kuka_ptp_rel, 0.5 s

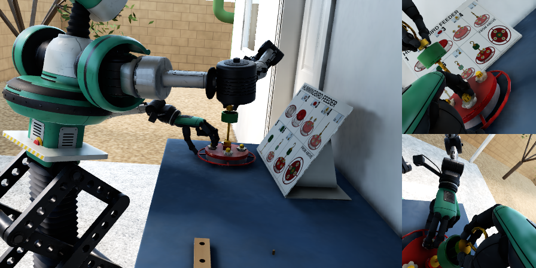R joints 104 67 -86 93 132 -81 -68, 479 -235 193, 1 10 -99, -7 99 10, 17, tips 15 28 124, 24 61 126, 6 60 125, -10 43 56, -22 42 51. L joints 46 20 -66 110 25 -39 19, 429 -178 40, 25 -44 -86, -42 75 -51, 58, tips 15 -11 124, 24 -83 125, 6 -86 125, -10 -43 56, -22 -42 51. Torso joints 216. Base. Camera -546 -1076 463, 70 66 -27, 70 -71 7

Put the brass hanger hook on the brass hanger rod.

R: PTP_REL {A1 2.39, A2 14.16, A3 -0.60, A4 25.48, A5 -33.03, A6 22.82, A7 61.85}
R: GRIP(1.5)
R: SET_thumb({thumb_x 0.3, thumb_y 2.5, thumb_z -1.0})
R: SET_index({index_x 0.0, index_y -1.0, index_z -0.5})
R: SET_middle({middle_x 0.1, middle_y -1.1, middle_z -0.3})
L: PTP_REL {A1 -0.11, A2 -0.02, A3 -0.13, A4 -0.54, A5 0.06, A6 0.55, A7 -0.19}
L: GRIP(43.1)
L: SET_thumb({thumb_x 0.0, thumb_y -2.5, thumb_z -0.5})
L: SET_index({index_x 0.0, index_y 1.5, index_z -0.5})
L: SET_middle({middle_x -0.2, middle_y 2.2, middle_z -0.5})
